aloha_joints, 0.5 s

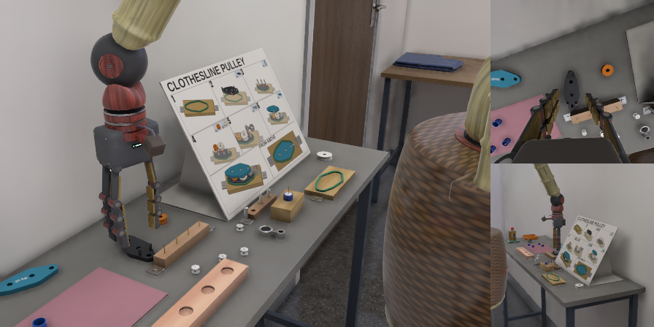R joints -47 30 37 80 0 33 40, 438 433 831, -1 -1 -100, 12 -99 1, 57. Torso joints 266. Camera -269 751 1264, 73 -57 -39, -61 -79 0
[-0.815, 0.525, 0.648, 1.402, 0.002, 0.570, 0.696, 0.43, 0.266]

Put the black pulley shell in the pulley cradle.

[-0.817, 0.538, 0.652, 1.397, 0.002, 0.561, 0.707, 0.43, 0.266]
